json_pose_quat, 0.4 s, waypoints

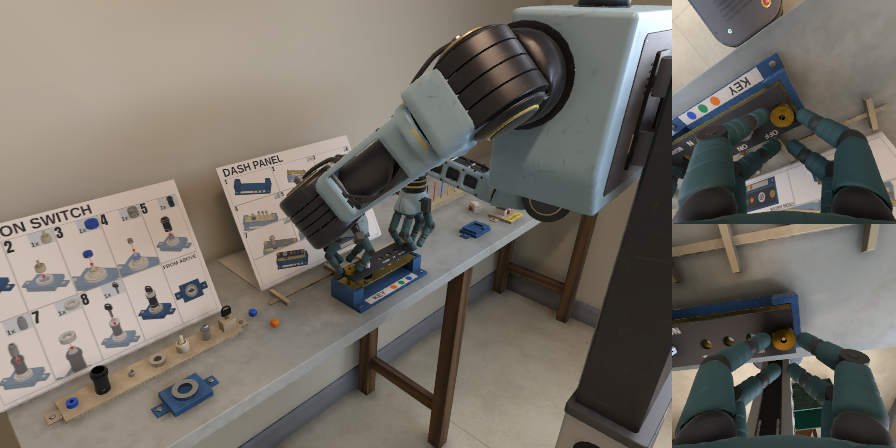R 416 -145 906, -6 1 -100, -15 -99 0, 26, tips 18 -21 131, 19 21 131, -19 10 127, -19 -11 127. L 454 41 905, 5 -3 -100, 52 86 0, 27, tips 18 20 130, 19 -23 131, -19 -11 127, -19 10 127. Base. Camera -182 717 1454, 63 -64 -44, -71 -71 1
{"right": {"position": [0.416, -0.145, 0.906], "rotation": [0.004, -0.997, 0.077, 0.031], "gripper": 0.026, "thumb": [0.018, -0.021, 0.131], "index": [0.019, 0.021, 0.131], "middle": [-0.019, 0.010, 0.127], "ring": [-0.019, -0.011, 0.127]}, "left": {"position": [0.454, 0.041, 0.905], "rotation": [0.029, 0.267, 0.963, -0.010], "gripper": 0.027, "thumb": [0.018, 0.020, 0.130], "index": [0.019, -0.023, 0.131], "middle": [-0.019, -0.011, 0.127], "ring": [-0.019, 0.010, 0.127]}, "base": [0.000, 0.000, 0.000]}

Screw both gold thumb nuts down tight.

{"right": {"position": [0.420, -0.158, 0.906], "rotation": [-0.009, -0.960, -0.277, 0.030], "gripper": 0.027, "thumb": [0.018, -0.022, 0.131], "index": [0.019, 0.022, 0.131], "middle": [-0.019, 0.021, 0.131], "ring": [-0.019, -0.022, 0.131]}, "left": {"position": [0.457, 0.053, 0.906], "rotation": [0.029, -0.087, 0.996, 0.001], "gripper": 0.028, "thumb": [0.018, 0.022, 0.131], "index": [0.019, -0.021, 0.131], "middle": [-0.019, -0.021, 0.130], "ring": [-0.019, 0.020, 0.130]}, "base": [0.001, 0.000, 0.001]}
